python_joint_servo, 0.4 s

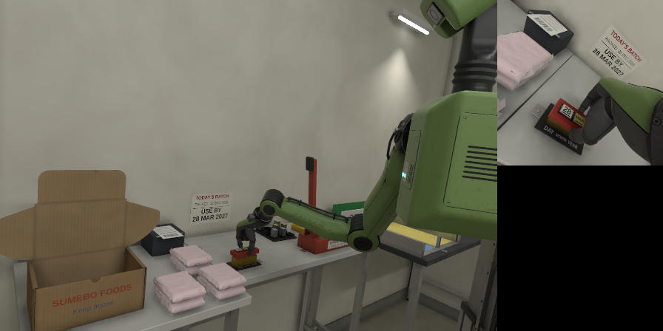R joints 9 27 97 -78 39, 510 -385 57, -4 -6 -100, 78 -62 1, 19, tips 15 22 124, 15 68 125, 6 45 64, -10 42 56. Torso joints 778. Base. Camera 289 670 491, 22 -97 -13, -97 -24 11
arm.servo_j([0.152, 0.463, 1.688, -1.368, 0.688])
arm.gripper.move(0.019)
arm.move_thumb(0.015, 0.022, 0.124)
arm.move_index(0.015, 0.068, 0.125)
arm.move_middle(0.006, 0.045, 0.064)
arm.move_ring(-0.010, 0.042, 0.056)
torso.move(0.778)
base.move(0.000, 0.000, 0.000)

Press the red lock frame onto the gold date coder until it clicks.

arm.servo_j([0.147, 0.456, 1.653, -1.330, 0.692])
arm.gripper.move(0.004)
arm.move_thumb(0.016, 0.037, 0.121)
arm.move_index(0.017, 0.054, 0.121)
arm.move_middle(0.006, 0.045, 0.063)
